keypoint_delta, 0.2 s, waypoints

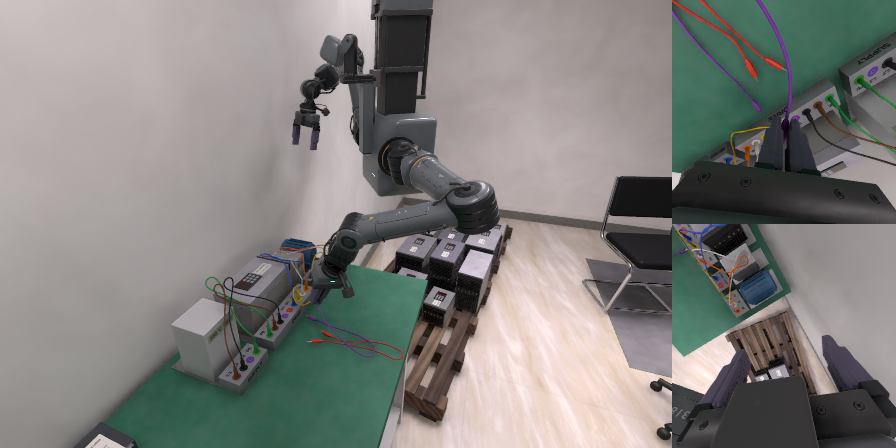R -135 334 1399, -16 98 -8, -74 -7 67, 94. L -76 665 836, -41 90 15, -85 -32 -41, 10. Base. Camera 817, -1 45 90, 100 2 0

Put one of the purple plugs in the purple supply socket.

R500499500499501500499501500 L520472461481483514464485494 B500500500
